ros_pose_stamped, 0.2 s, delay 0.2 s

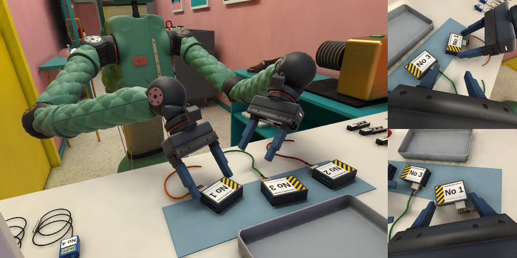R 1063 -209 31, 63 13 -76, 20 -98 0, 85. L 1061 -88 66, 14 -67 -73, -98 -21 0, 60. Camera 1402 -429 343, -80 43 -42, 50 86 -5
right_pose: {position: {x: 1.0625, y: -0.2092, z: 0.0307}, orientation: {x: -0.934, y: -0.095, z: -0.342, w: 0.036}}
right_gripper: {position: 0.0845}
left_pose: {position: {x: 1.0608, y: -0.0876, z: 0.0664}, orientation: {x: 0.722, y: -0.586, z: 0.287, w: 0.232}}
left_gripper: {position: 0.0597}

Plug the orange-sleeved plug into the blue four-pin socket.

right_pose: {position: {x: 1.0460, y: -0.2224, z: 0.0506}, orientation: {x: -0.915, y: -0.094, z: -0.391, w: 0.038}}
right_gripper: {position: 0.0281}
left_pose: {position: {x: 1.0694, y: -0.1232, z: 0.0595}, orientation: {x: 0.722, y: -0.586, z: 0.287, w: 0.232}}
